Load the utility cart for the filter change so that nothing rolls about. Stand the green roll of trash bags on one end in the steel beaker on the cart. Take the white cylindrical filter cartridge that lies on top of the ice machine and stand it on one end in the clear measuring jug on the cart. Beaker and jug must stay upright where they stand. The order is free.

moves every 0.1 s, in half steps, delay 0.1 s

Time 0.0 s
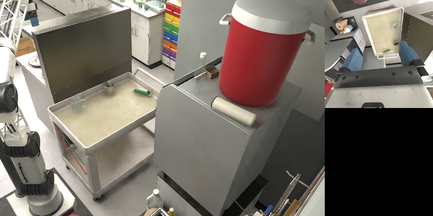C541 R326661607500600500430500571094e334687470

hold
R499500515
R498500535504500501500
R506502562506502501500
R522498581510506500500
R558498575511516502500
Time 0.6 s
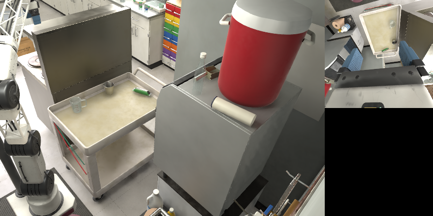C541 R327661616500600503431498572094e334686475

R599494539511524502500
R626494505506528501500
R634494485504530501500
R635494472504532501500
R636494468504530499500
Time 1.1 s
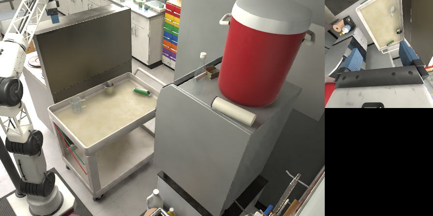C541 R355660621500600510449491585094e334686482

R634496466504530499500
R633498462504530499500
R632500458504528499500
R632502456502528500500
R631502452502528500500
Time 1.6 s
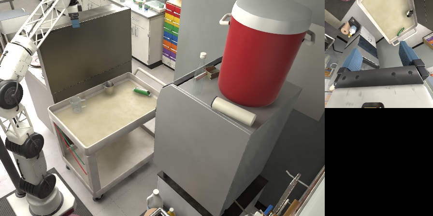C541 R389660611502599513473488595094e335686479

R628502449502526500500
R627504445502526500500
R626506441502526500500
R623508438504524499500
R621508436504524499500
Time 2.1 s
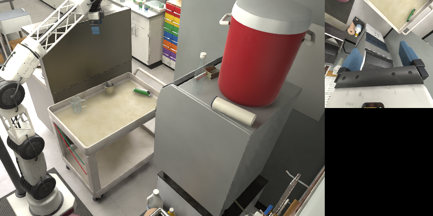C541 R423661597504599514496486599094e336686481

R620510432502524500500
R617514429500522500500
R614516425502520500500
R614516421502520500500
R611518418500520500500
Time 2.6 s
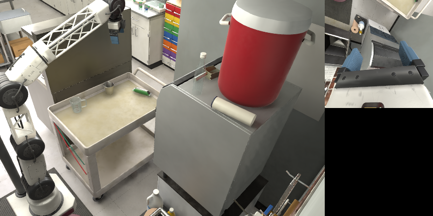C541 R450664580506599516513483598094e341686483

R608520414500518500500
R603520411502516500500
R598522408502516500500
R598524406500514500500
R595526403500514500500
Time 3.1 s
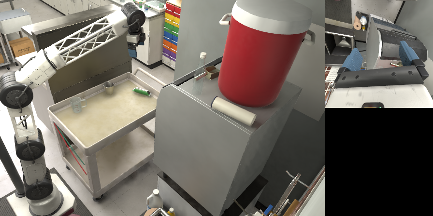C541 R480670555508598517530482594094e348687484

R595526401500514500500
R593526401500514498500
R593526403500512498500
R593526403500512500500
R598528404500512500500
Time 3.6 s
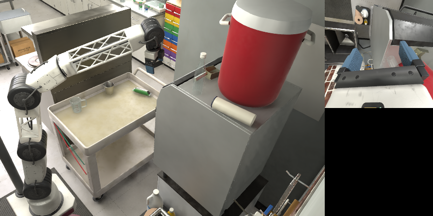C541 R504676529510598516540481589094e358688484

R600526408500514500500
R604524413502514500500
R606524417502512500500
R610522424500512500500
R616522431500512500500
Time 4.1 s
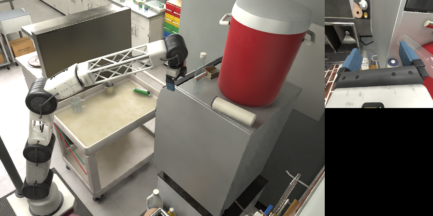C541 R531683506511598517550480584094e378692482

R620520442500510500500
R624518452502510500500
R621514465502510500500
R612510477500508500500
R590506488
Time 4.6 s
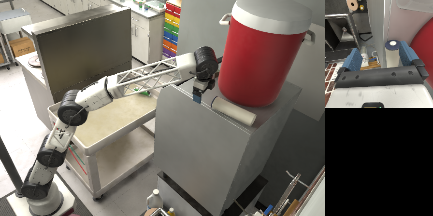C541 R562687492512598517558479579094e412705480

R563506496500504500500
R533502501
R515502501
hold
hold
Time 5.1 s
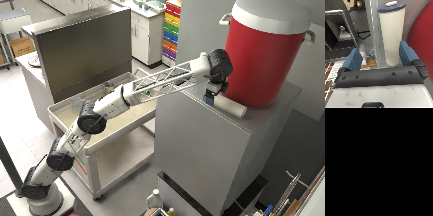C541 R573688490512598516560479577094e432717479

hold
R494496501499486496500
R490494502497470495500
R483490506494452491500
R483492506492440490500
R477486507491434488500
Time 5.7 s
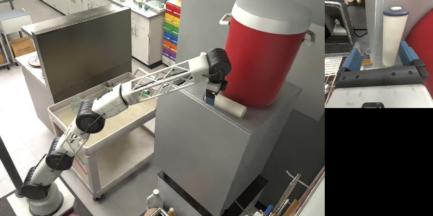C541 R572687491513598517543480588094e429715480

R477490507491430488500
R477490507491428488500
R479488507491430488500
R481488506492430490500
R483492508492428490500
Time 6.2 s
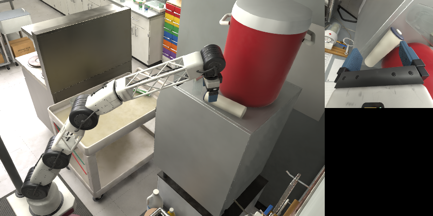C541 R566684493513598517480486597094e422711480

R485494507491428488500
R487492507491430486500
R489492507491430488500
R493496508491428488500
R498500509491428488500
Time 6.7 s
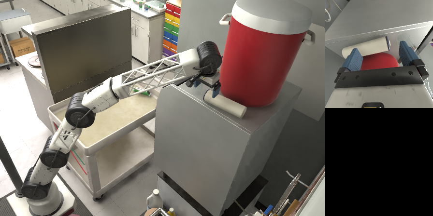C541 R562682495513598517424499565094e419709481

R502502510491430488500
R508506510489430488500
R515506511489428488500
R519508512491428488500
R521510512491428488500
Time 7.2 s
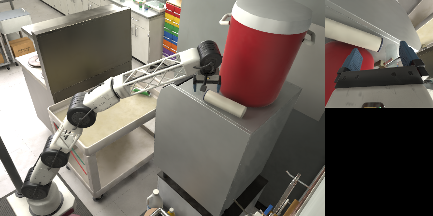C541 R563682498513598516401512504094e421710482

R523512513491430488500
R528514514491430488500
R530516516492432490500
R528514516493438489500
R525514513494452491500
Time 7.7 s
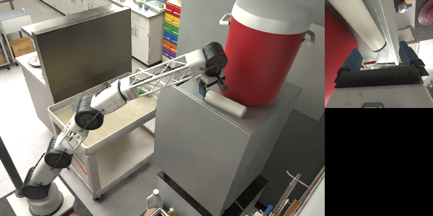C541 R570686501513598516420520443094e429715484

R518510508497466495500
R510506506497482497500
R505504503
R498496500500498500500
hold
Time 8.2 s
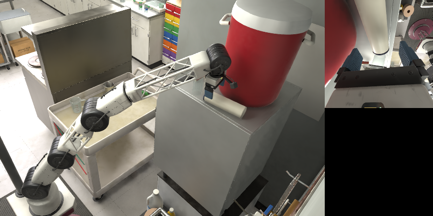C541 R574688503513598516440521423094e433718485

hold
R497512505500500500488
R494526512
R495542515
R498552517
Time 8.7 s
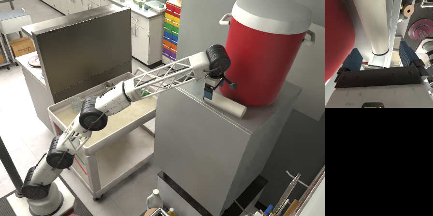C541 R574690504512598516440521422094e431717485

R501554514
R502546510
R506538507
R503526503
R502516502
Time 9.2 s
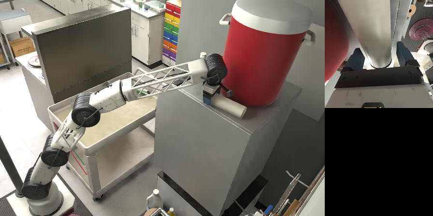C541 R574703508512598516440521422082e423712486

hold
R500500500
R500500500500498500460
R500500500500498500460
R500500500500500500460
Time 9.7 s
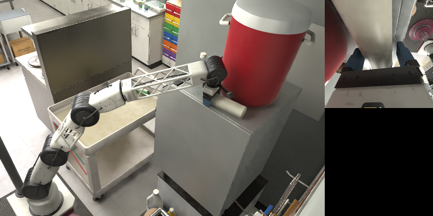C541 R574705508512598516441520422082e423712486

hold
hold
R500500500500500500460
R500500500500500500490
R500500500500500500490
R500500500500500500490
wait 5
R500478500502500498500
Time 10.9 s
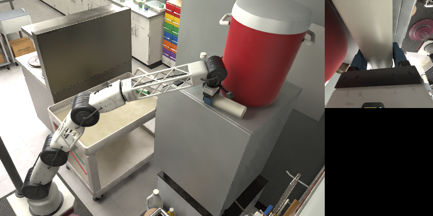C541 R574705508512598516441521422062e423712486

R500456500503500497500
R498434498503500497500
R492428493503500495500
R462440469
R432466443499502494500
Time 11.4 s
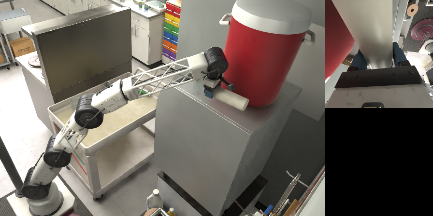C541 R573691507515597519441524423062e427714485

R415488433497502495500
R416498437495502495500
R437504455
R455500473496500499500
R477502489
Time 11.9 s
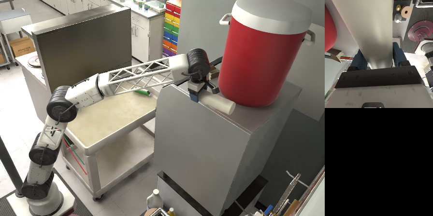C541 R554689493518597517441524423062e401700480

R491498496
hold
hold
hold
R479498497
R452494494
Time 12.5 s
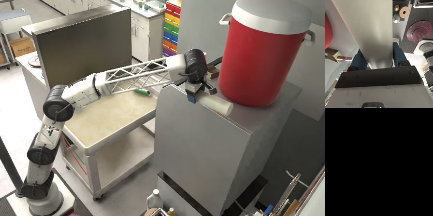C541 R552690492518597516441523423062e397699479

R422480509498500500500
R405474533499500504500
R395466564500498508500
R399464588502498510500
R400470604502496510500
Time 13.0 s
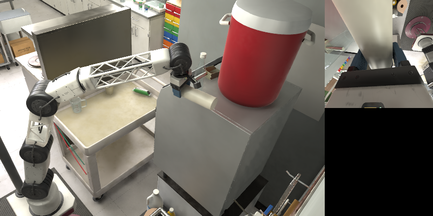C541 R532685499515598516441522422062e379692480

R402482610502496508500
R402492612504498507500
R402502612504498507500
R402510612502498508500
R404514612501498506500
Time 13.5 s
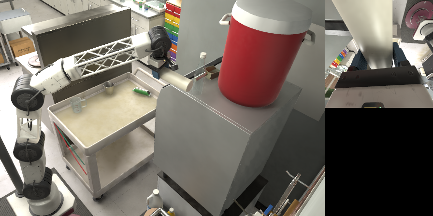C541 R506681527507598519441519422062e361689484

R404520612503498503500
R404524610503498503500
R405530609501498506500
R405534609501498506500
R405538609504498507500
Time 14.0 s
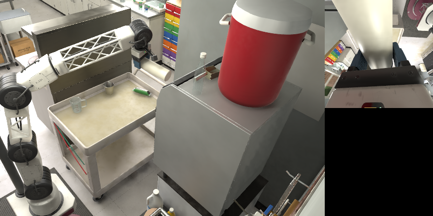C541 R482687557503598520441518421062e346687483

R403540606504498509500
R405546605505496511500
R402548602505496513500
R404554601505496515500
R401554598506494517500
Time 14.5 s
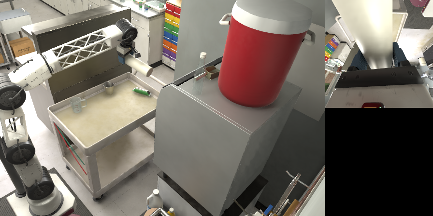C541 R457699585494597523442515420062e339687481

R401558598506494519500
R402564596508494519500e499494504
R402566594509494521500
R401570590510492525500
R401572588508492527500
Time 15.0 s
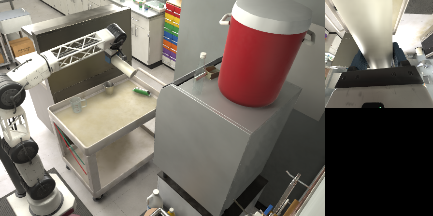C541 R432715610477593529444511418062e338686482

R402574585510492526500
R402576583510492528500
R401578581511492530500
R403582579511490530500
R404582577511490532500
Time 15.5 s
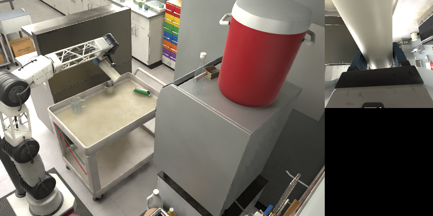C541 R406734633453581534448506415062e341687487

R404584575512490534500
R405588572512490536500
R405588570512490536500
R405588570512490536500
R405588570514490536500
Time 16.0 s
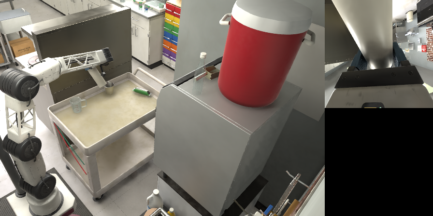C541 R381757652428559537455501411062e346690500

R407588572514490536500
R407588570512490536500
R407590570512490536500
R409588569512490534500
R410592567512490534500
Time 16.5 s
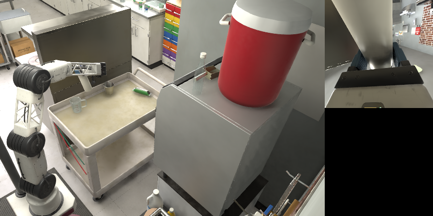C541 R357779671410528534464499407062e351696522

R416598564511492530500e507546621
R423606560510494525500
R437604549506496517500
R451596538503498512500
R467574526501498506500
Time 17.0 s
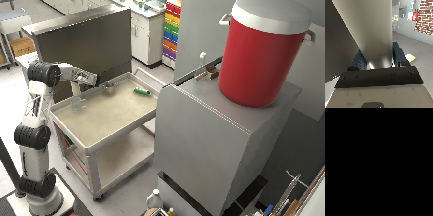C541 R336804687404503529471500404062e353708551

R479552517
R490526508500500502500
R497508503
hold
hold
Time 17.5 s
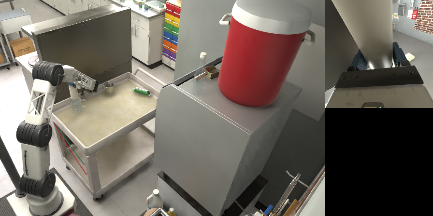C541 R331816691404500528472500404062e353714561

R500514500
R502530502
R502552502
R502564502500500502500
R500574500
R500574500
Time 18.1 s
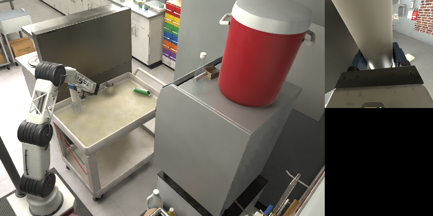C541 R331826691404499528472500404062e354718566

R500576500
R500576500
R500564500
R500554500
R500542500
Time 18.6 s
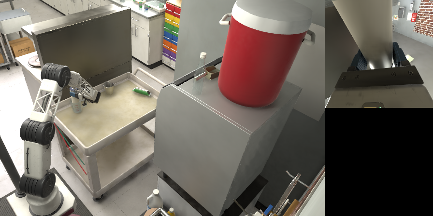C541 R331845691404499528472500404062e357728577

R500530500
R500516500
hold
hold
hold
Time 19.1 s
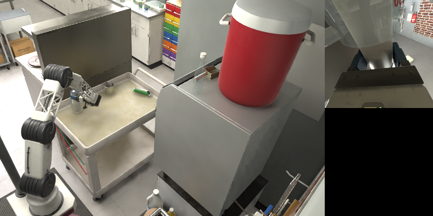C541 R331852691404499528472500404062e357731580

R500500500500500500532
hold
hold
R500498500
hold
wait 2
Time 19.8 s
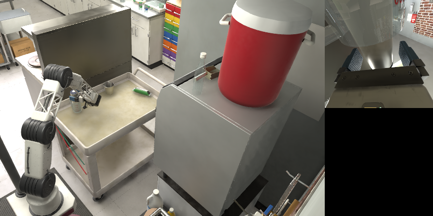C541 R331852691404499528472500404094e357731580

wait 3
R518492496
R539482489
R564468484
R584462481496500499500
R595468495480502492500
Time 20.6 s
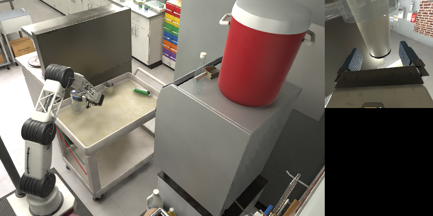C541 R341847688404499529471500404094e361729577

R593482512462502486500
R576498528449504483500
R560508540442506480500
R553514546440508479500
R553516546440510479500
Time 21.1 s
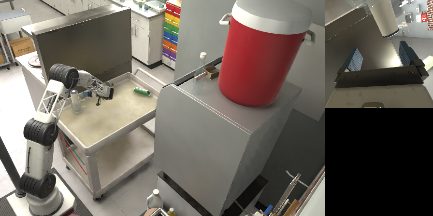C541 R362845693407523527466466412094e369726573

R553516546442514478500
R554516547444518478500
R554518547446524477500
R556516549448528477500
R558514549450530476500
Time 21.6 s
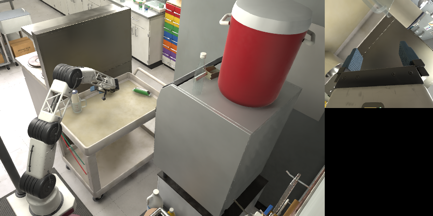C541 R375849704416550522448437442094e373729578

R560514550450534478500
R560516550454538477500
R563516552456540477500
R563514552460544476500
R563516552462546478500
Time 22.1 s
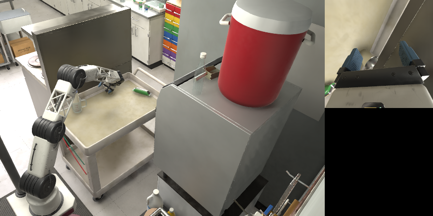C541 R393853718436575518423436498094e376734584

R561514552465548479500
R563516552467550479500
R563512554470552478500
R563514554472554477500
R563514552475556479500
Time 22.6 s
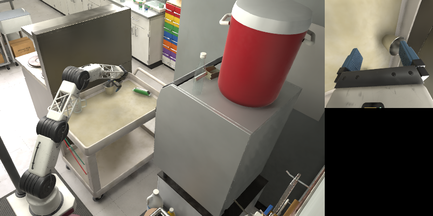C541 R410857732460590515425458551094e379742593

R563514552479556478500
R563514552481558480500
R561512552483558479500
R560514550487558478500
R560516550489560478500
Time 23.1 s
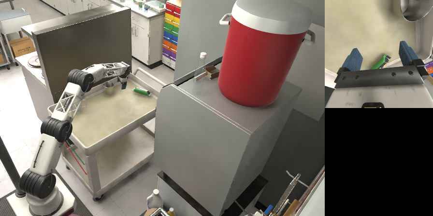C541 R427860745484598512457483589094e382753602

R560522550491560477500
R558532549493560479500
R558540547495560479500
R557546545497558478500
R550544542497552478500
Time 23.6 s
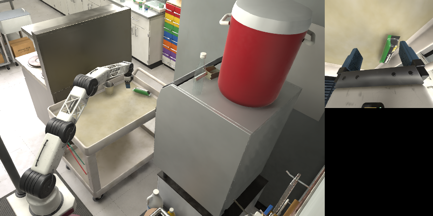C541 R443867757508599506508493599094e386770613

R543540536500546482500
R530532526501534485500
R520524516500522490500
R508512508
hold
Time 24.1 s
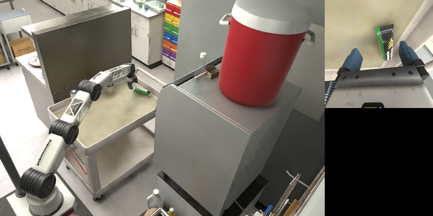C541 R453876764522597500539491592094e388787622

R500500500500500500500
hold
R500502500
hold
hold
R498500500
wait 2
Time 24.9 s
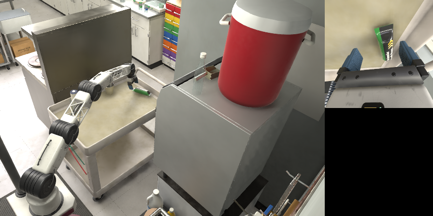C541 R453876765522597500539491592094e388788623

hold
R512510506500500500478
R525522511
R536540513
R538546512
R530556508
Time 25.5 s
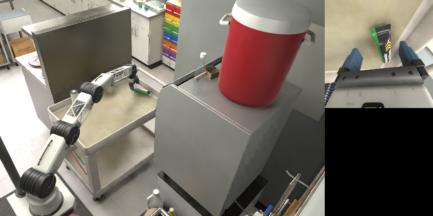C541 R457880766522597500539491592087e391795625

R521552503
R513544501
R508532500
R504518501
hold
